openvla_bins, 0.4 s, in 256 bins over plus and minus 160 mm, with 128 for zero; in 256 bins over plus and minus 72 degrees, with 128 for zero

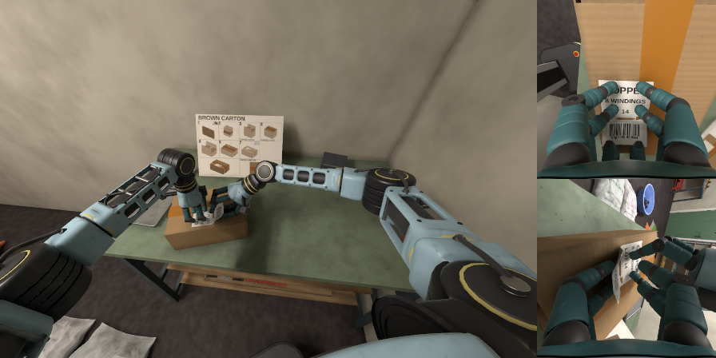R -170 101 620, -77 55 31, -60 -50 -62, 29, tips 18 -23 131, 19 23 131, -19 23 131, -19 -24 131. L -238 120 624, 0 73 68, -19 -67 72, 23, tips 19 20 131, 19 -19 131, -19 -19 131, -19 20 131. Base. Head -23 43. Camera 633, 0 -73 -68

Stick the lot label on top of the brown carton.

137 127 130 128 128 128 67 129 128 128 128 128 128 128 128 128 128 128 128 127 128 128 128 128 128 53 127 128 127 128 128 128 128 128 128 128 128 128 128 128 128 128 128
